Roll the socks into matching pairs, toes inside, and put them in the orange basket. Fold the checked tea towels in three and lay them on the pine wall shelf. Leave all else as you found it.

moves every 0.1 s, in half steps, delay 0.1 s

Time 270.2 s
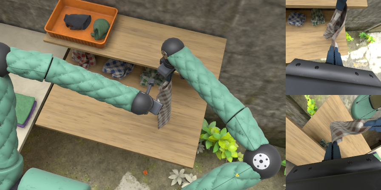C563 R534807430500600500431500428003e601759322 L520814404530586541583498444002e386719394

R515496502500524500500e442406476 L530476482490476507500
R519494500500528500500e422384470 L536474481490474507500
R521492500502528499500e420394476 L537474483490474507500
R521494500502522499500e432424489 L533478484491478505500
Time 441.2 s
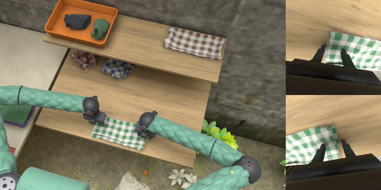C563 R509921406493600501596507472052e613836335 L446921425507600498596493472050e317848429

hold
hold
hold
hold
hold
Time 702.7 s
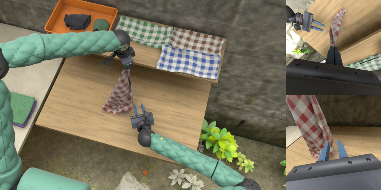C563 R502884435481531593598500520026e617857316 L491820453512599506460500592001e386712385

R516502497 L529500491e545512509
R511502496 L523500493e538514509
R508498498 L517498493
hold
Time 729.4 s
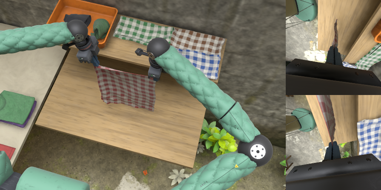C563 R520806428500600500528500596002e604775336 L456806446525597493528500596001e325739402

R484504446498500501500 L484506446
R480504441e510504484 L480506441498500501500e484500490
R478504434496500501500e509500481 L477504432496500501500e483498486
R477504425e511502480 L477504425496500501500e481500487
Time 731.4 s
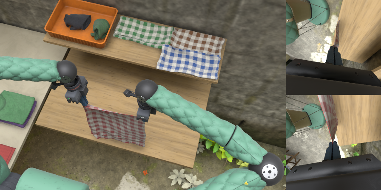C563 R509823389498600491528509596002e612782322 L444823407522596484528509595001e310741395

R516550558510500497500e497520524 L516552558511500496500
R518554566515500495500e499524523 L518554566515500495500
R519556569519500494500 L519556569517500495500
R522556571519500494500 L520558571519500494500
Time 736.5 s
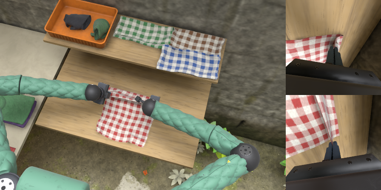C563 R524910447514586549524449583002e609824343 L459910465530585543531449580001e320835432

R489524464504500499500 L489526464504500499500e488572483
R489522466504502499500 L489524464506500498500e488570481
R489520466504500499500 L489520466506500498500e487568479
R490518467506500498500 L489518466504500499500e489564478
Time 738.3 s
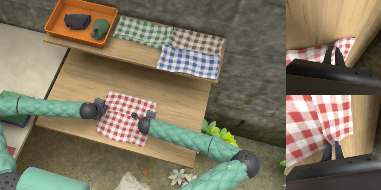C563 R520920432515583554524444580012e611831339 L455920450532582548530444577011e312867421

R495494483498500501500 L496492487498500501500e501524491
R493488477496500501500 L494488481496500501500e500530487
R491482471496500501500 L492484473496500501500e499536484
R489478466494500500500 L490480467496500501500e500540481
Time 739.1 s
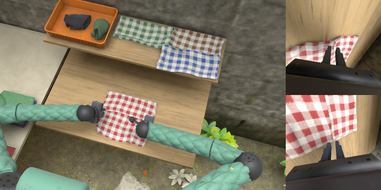C563 R516916421514587548524450583020e613828336 L452916440530586542531449580014e310878415

R486486454477500507505 L486484454479500506516
R484490455477500507500 L486488454478500509500
R485492458479500506504e499486504 L487494458478500509510
R486498460477500507500 L490498459479498513500
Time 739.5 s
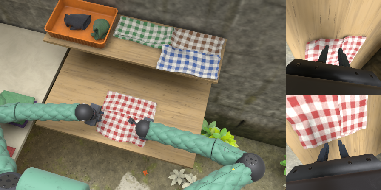C563 R514913414510593536526463589031e614826335 L450913432527591531533461586030e310877416

R484500463477500507503 L490500461482498516503e528496517
R481504466477500507500 L495504462482498518500e533498519
R481506470479500506500 L496506466482498518500
R482506476483500505500 L498506471484498515500
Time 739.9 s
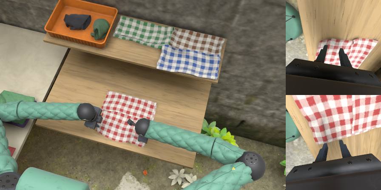C563 R511913406506598520528479594038e613824336 L448913424517597517535478591038e315876418

R487504483487500504500 L498504480489498512500
R491502490 L498502488
R496498495498500501503 L498498494499500502503
hold
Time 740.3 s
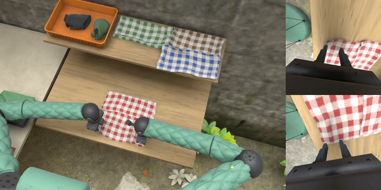C563 R508915402502600509528491596038e612825338 L448915419508599508535490593038e319877420

L499498498
hold
hold
hold
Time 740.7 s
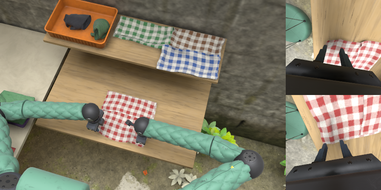C563 R508915401502600509528491596041e612824338 L448915419507599507535491593041e320877420

R495510491496500499500 L494508495495500504500
R493520483490500501500 L493520492492498507500
R492524481488500502500 L494524494490498509500
R493520485489500504500 L494520494490500509500
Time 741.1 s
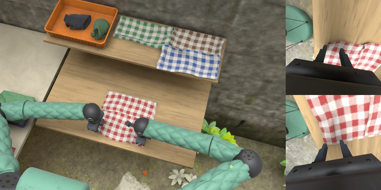C563 R507918399502600504528495596041e612826339 L447918418504600503534496594041e320878420

R495518489 L496516495
R496516493 L497514497
R496512495 L497512497
R496510495 L497510497
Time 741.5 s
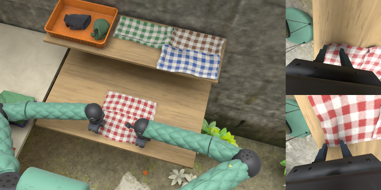C563 R506922398500600500528500596041e611828340 L446922418500600500535500594041e321880420

L499506498
R499500498
R499498498500500500497 L499498498500500500497
R499498498500500500496 L499498498500500500509
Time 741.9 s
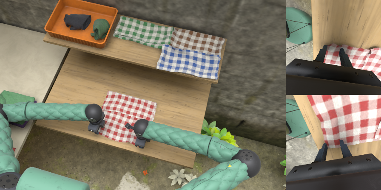C563 R506924397500600500528500596041e611829340 L446923418500600500535500594041e321881420

R499498498500500500509
hold
hold
hold
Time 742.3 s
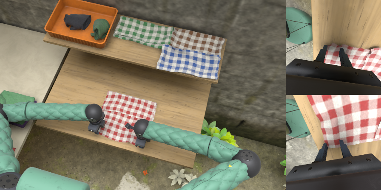C563 R506924397500600500528500596040e611829340 L447924418500600500535500594040e321881420

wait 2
R498500499 L498500499
R498502499 L498502499
R499502498 L499502498
R499502498 L499502498
L499502498
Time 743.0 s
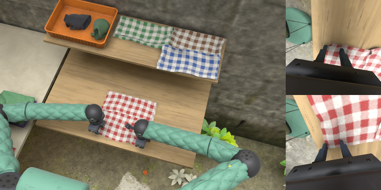C563 R506924397500600500528500596040e611830340 L446924418500600500535500594040e321881419

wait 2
R500502500500500500494 L499502498500500500494
R501502502 L501502502
R501502504500500500490 L501502504500500500490
R502502506 L502502506
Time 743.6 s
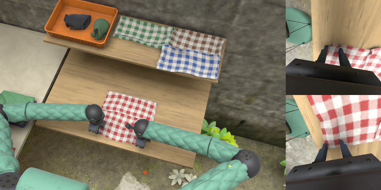C563 R506924398500600500528500596036e611830340 L447924418500600500535500594034e321881419

R502502506499500498492 L502502506500500500496
R502502506 L502502506
R500502506500500500495 L502502506500498500493
R502502506 L502502506
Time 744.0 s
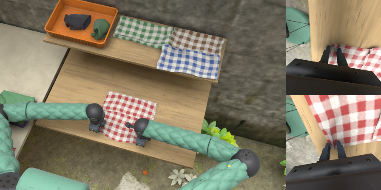C563 R507924399501600500528500596022e611830341 L447924419500600500535500594022e322881420

R502502506500500500494 L502502506500500500495
R502502506 L502502506
R502500506502500499497 L502502506500500500496
R502502506 L502502506
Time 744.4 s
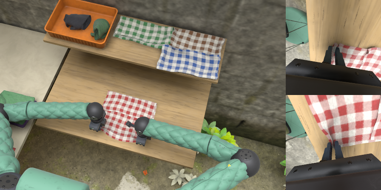C563 R507924400500600499528500596011e611830341 L448924420500600500534500594011e322881420

R502502506500500500495 L502502506499500498495
R502502506 L502502506
R502502506
hold
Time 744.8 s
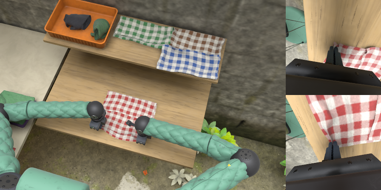C563 R508924402500600500528500596002e610830341 L448924422501600499534500594002e323881420

hold
hold
hold
Re499524498
Re503546489
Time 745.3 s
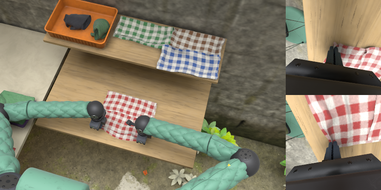C563 R508924402500600500528500596002e610830341 L448924422501600499534500594002e323881420

Re504556484
Re502558485
Re500552487
Re496554489
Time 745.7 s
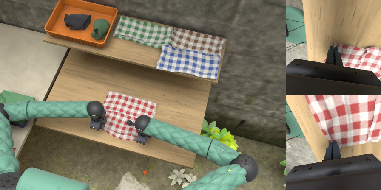C563 R508924402500600500528500596002e611839338 L448924422500600499534500594002e323881420

Re498554486
Re494556487
hold
Re497522497
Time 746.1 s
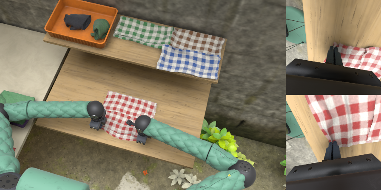C563 R508924402500600500528500596002e612849334 L448924422501600499534500594002e323881420

hold
hold
R500494500 L499496502
R501486502498502501500 L500486506498502501500
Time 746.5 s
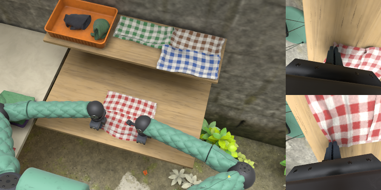C563 R508924402500600500528500596002e611851333 L448924422501600499534500594002e323881420

R505474509496502501500 L501476510497502503500
R507466515496500501500 L502466514497500503500
R506462521496500501500 L504462520496500501500
R507464523494500502500 L505464524496500501500
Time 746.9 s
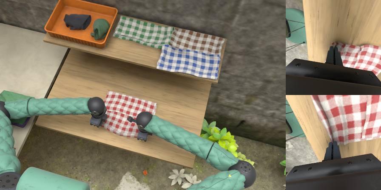C563 R509920404499600498528502596002e612849334 L448920424499600497535503594002e324879422

R508466527490500503500 L504466526492500502500
R509466531489500504500 L505464530487500504500
R510466539485500505500 L507464536485500505500
R512464545482500503500 L510466539483502505500e530478522
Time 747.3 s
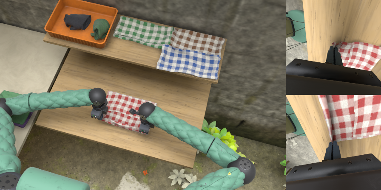C563 R511912411497599490528510595002e611846337 L450912431497599490535511593002e327876424

R513468548480500504500 L511470543483500505500e532464528
R515478548483500505500e475492543 L512476545483500505500e530450531
R513490550483500505500e474498544 L513488548483500505500e533438534
R515500550485500505500e470506545 L513500550483500505500e535456527
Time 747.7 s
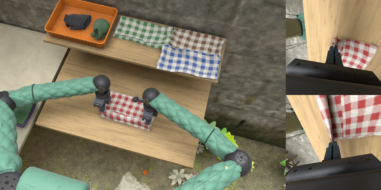C563 R514907420494597478528523593002e607844344 L452908439493597479534522591002e332868430

R514510552485500505500e467514548 L514508552483500505500e542474523
R516514554485500505500 L514514554485500505500e544472522
R513514548485500505500 L515514550487500504500e546478520
R513514542487500504500 L513514544487500504500e546494513
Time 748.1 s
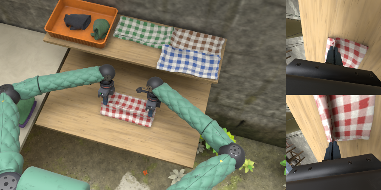C563 R517910433490593465526536589002e602845352 L456910452489593465533536587002e339859435

R510516539488500502500 L510516539489500504500e546492513
R509516535492500500500 L511516534492500502500e542480514
R507518531494500502500 L508518533494500502500e541486512
R509518529494500502500 L509518531494500500500
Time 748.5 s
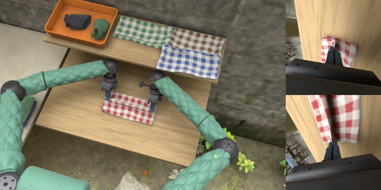C563 R520914442488590458526544586002e596847359 L458914460487590458532544584002e346855438

R508520527492500502500 L508520527492500502500
R507520523492500502500 L505520524492500502500
R503516516494500502500 L505516515494500502500
R501510510 L502512508
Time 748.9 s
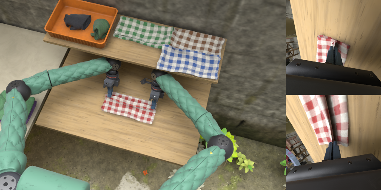C563 R521918447486587453525549584002e592849363 L460918466486587453532549581002e352856439

L501504502
R499498498500500500500 L498498501500500500500
hold
L499498498
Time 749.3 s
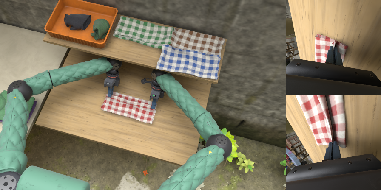C563 R522920448486587452525550583002e591850364 L460920467486587452531550581002e354857439

hold
hold
hold
R498496499500500500510 L499494498500500500510
R498494501500500500509 L499494498500500500509
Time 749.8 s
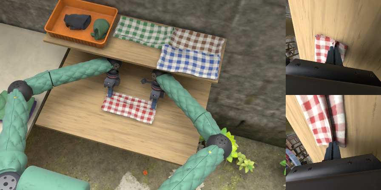C563 R522920448486587452524550583002e590850364 L460920467486587452531550581002e354857439

L499494496
R498496501
R499498502504500499500 L499496502504500499500
R500498506510500497500 L500498506510500497500
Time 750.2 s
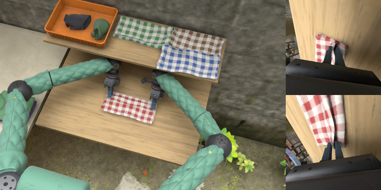C563 R522919449486587452524550583011e590850365 L460919467486587452531550581011e354857439

R504498511511500496500 L503498510513500496500
R504498513511500496500 L504500511513500496500
R505498515513500496500 L503500516511500496500
R504500513513500496500 L503500518511500496500
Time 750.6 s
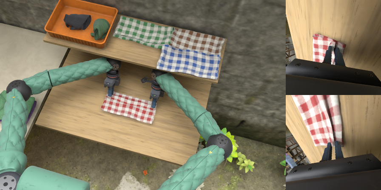C563 R522920451488590458525543586011e591850364 L461920469488590459532542585011e353856439

R504500513513500496500 L505498515513500496500
R504498513515500495500 L504498513515500495500
R504496513515500495500 L504498513515500495500
R502498514515500495500 L504498513515500495500
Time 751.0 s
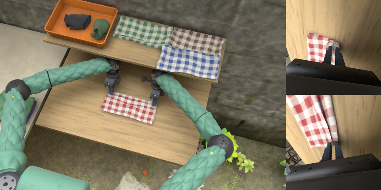C563 R523920455491594468526533590011e592849363 L462920473490594468533534588011e352855439

R502500514515500495500 L504498513515500495500e507498502
R504498513515500495500e496496507 L502498514515500495500e502494501
R502496508510500497500
R499496502 L501496502
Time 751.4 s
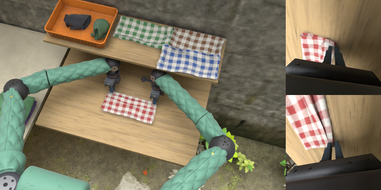C563 R524920458494597478527523593011e593848362 L463920476493597478534523591011e350854439

hold
hold
R494494494504500499500 L500494492506496498500
R490490488508500498500 L502492485510494497500
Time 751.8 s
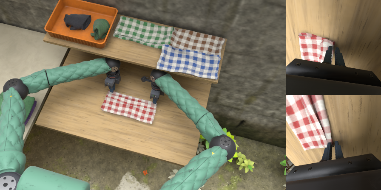C563 R524920458494598480528521594011e593847362 L463920477493598480534521591011e350853439

R485488479511500496500 L501490475513492496500
R483490472515500495500 L499490469515490495500
R481494460517500495500 L492494459517492495500
R482498453519500494500 L488498454517496495500
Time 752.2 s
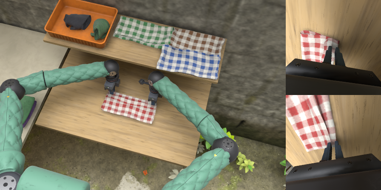C563 R522919455497599488528513595011e597846359 L463919472497599488529512595011e345853438

R486502454517500495500 L486502454517498495500
R488504460515500495500 L488504460515500495500e477504492
R492508473510500497500 L489508472511500496500
R493510485506500498500 L495510483
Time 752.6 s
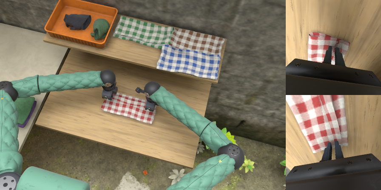C563 R519919446500600500528500596011e602847351 L461920463501600501528499596011e337854436

R498510492 L498510492502500499500
R499506496502500499500 L499508496
R499502496
hold
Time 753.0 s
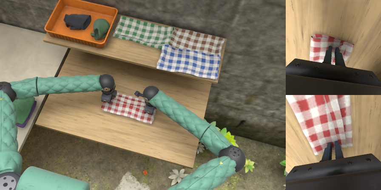C563 R518922444501600503528497596011e603848350 L461922461501600504528496596011e336854435

hold
hold
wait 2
R498498501 L498500499
hold
